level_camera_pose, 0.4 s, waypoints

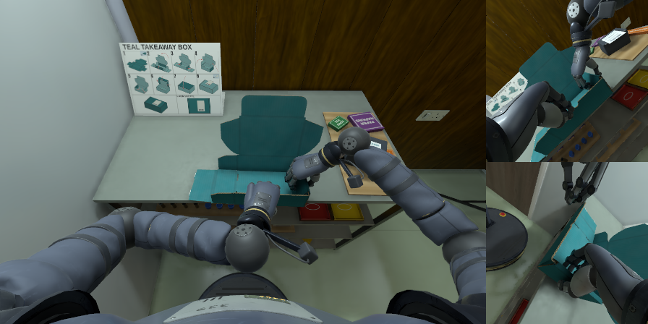R 191 575 318, 9 100 0, -100 9 0, 26, tips 15 27 125, 21 69 126, 4 67 126, -13 63 122, -28 64 109. L 69 498 225, 9 95 30, -29 31 -91, 0, tips 14 -43 124, 22 -52 126, 4 -53 125, -12 -51 122, -28 -53 109. Base. Head 0 54. Camera 1438, 0 81 59, 100 0 0
R548644330509600500400509500026t500500500i500500500m500500500r500500500l500500500 L517624306509595530471531409000t500500500i500500500m500500500r500500500l500500500 B500500500 E500500

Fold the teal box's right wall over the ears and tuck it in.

R548649327509600500400509502024t500502499i500499500r500501500 L517624306509595530471531409001t501496499i500503499m500500499
